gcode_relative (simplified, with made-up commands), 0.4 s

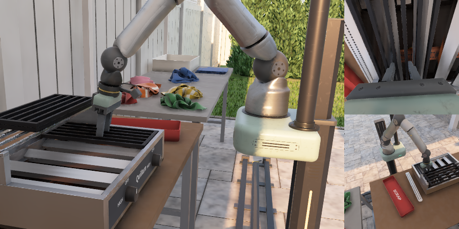R 534 268 102, 17 0 -98, 2 100 0, 36. Camera 111 1259 441, 20 -95 -26, -98 -21 3

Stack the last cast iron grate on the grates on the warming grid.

G91 G1 X0.1 Y3.9 Z14.0 A0.0 B0.0 C0.0 S25.7
